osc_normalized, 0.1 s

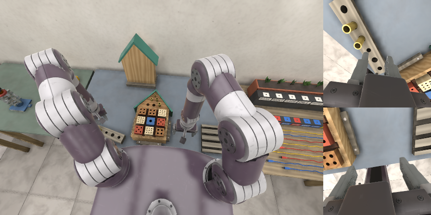R 298 -82 977, 0 0 -100, 0 -100 0, 94. L 329 395 965, 0 -1 -100, 63 -78 1, 37. Base. Camera 8 9 1761, 49 5 -87, 11 -99 0

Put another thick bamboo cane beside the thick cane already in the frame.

[-0.001, 0.002, 0.000, 0.000, 0.000, 0.000, -0.99, -0.041, 0.073, -0.033, -0.001, -0.001, 0.046, 0.21, 0.000, 0.000, 0.000]
